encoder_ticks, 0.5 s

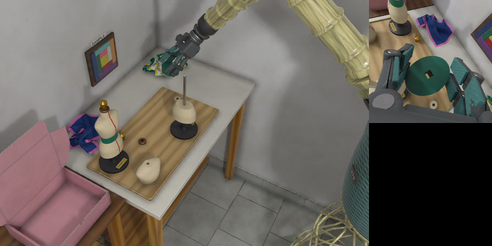R joints 135 8 -39 102 94 -53 55, 789 -553 304, 67 25 -70, 35 -94 0, 65. Torso joints 714. Base. Camera 695 712 1276, 1 -70 -72, -100 -3 1
3587,2143,1602,3212,3123,1442,2677,65,714,0,0,2048

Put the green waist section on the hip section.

3689,2053,1592,3343,3146,1465,2698,47,714,0,0,2048
